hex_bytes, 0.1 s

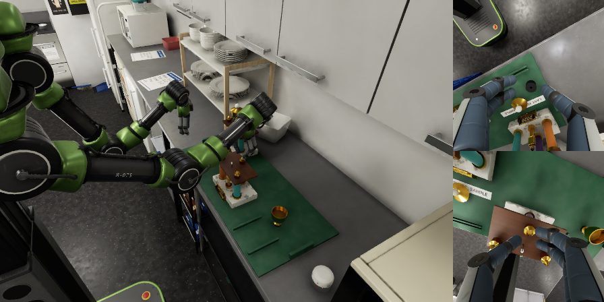R 58 658 826, 0 100 0, 79 0 -61, 21, tips 0 -19 145, 12 19 146, -12 19 146. L -196 714 1075, 0 100 0, 9 0 100, 39, tips 0 28 145, 12 -28 147, -12 -28 146. Base. Camera 1856, 0 62 78, 100 1 0

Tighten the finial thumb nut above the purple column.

7F57FC88E80080074ECE7800800800800800800800800800800800800800800800B0D800800800800800800800800800800800800
